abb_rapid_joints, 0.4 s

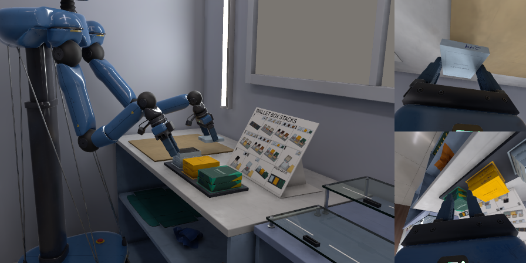R joints 20 8 123 4 -102 -6, 514 -358 128, 47 -10 -88, 21 98 0, 32. L joints -18 35 73 -17 -90 40, 690 85 87, 38 19 -90, -41 91 1, 82. Torso joints 637. Base. Camera 551 -1755 513, 4 98 -21, 100 -4 1
T_ROB_R: MoveAbsJ [20.2,7.5,122.9,4.2,-101.8,-6.4], vmax, fine, tool0;
T_ROB_R: g_MoveTo 32.1;
T_ROB_L: MoveAbsJ [-18.2,35.0,73.3,-17.2,-89.5,39.5], vmax, fine, tool0;
T_ROB_L: g_MoveTo 81.9;
Set_torso [636.9];
Set_base [0.0,0.0,0.0];

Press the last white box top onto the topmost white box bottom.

T_ROB_L: MoveAbsJ [-28.3,37.8,75.4,-20.5,-100.5,46.1], vmax, fine, tool0;
T_ROB_L: g_MoveTo 76.9;
